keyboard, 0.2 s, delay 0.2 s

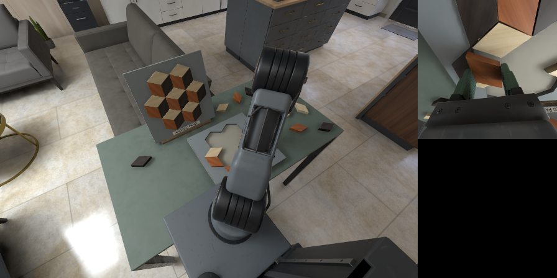R 206 694 493, 1 100 0, -84 1 -54, 51. Base. Camera 1600, 0 82 57, 100 0 0

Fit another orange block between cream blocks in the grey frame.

> x3
